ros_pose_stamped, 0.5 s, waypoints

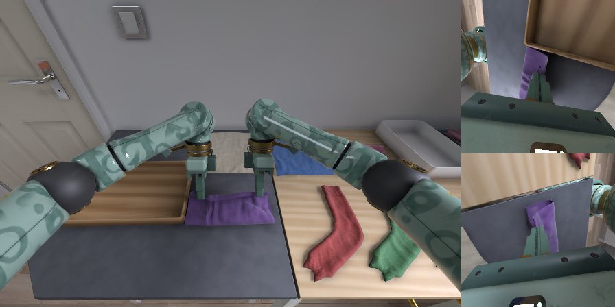R 514 -82 65, -42 0 -91, -91 -2 42, 2. L 507 84 62, -42 0 -91, 91 0 -42, 2. Base. Head 0 42. Camera 193 0 501, 74 0 -67, 0 -100 0
right_pose: {position: {x: 0.5142, y: -0.0816, z: 0.0654}, orientation: {x: 0.696, y: -0.686, z: -0.153, w: 0.149}}
right_gripper: {position: 0.0020}
left_pose: {position: {x: 0.5071, y: 0.0836, z: 0.0619}, orientation: {x: -0.691, y: -0.690, z: 0.152, w: 0.153}}
left_gripper: {position: 0.0018}
base: {forward: 0.0000, left: 0.0000, turn_left: 0.000}
head: {pan: -0.002, tilt: 0.733}

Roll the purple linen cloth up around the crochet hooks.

right_pose: {position: {x: 0.5346, y: -0.0817, z: 0.0361}, orientation: {x: 0.689, y: -0.680, z: -0.177, w: 0.177}}
right_gripper: {position: 0.0000}
left_pose: {position: {x: 0.5285, y: 0.0835, z: 0.0342}, orientation: {x: -0.684, y: -0.684, z: 0.179, w: 0.179}}
left_gripper: {position: 0.0013}
base: {forward: 0.0000, left: -0.0002, turn_left: 0.000}
